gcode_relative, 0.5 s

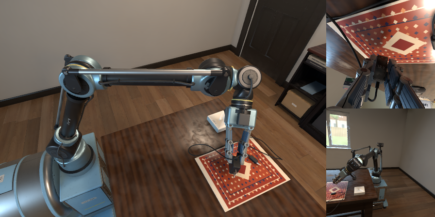R 873 -499 76, -39 -59 -71, 84 -54 0, 22. Camera 561 -673 599, 25 65 -72, 92 -38 -3

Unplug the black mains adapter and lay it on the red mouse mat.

G91 G1 X-0.3 Y-0.7 Z-30.2 A0.0 B-0.2 C0.5 S0.0
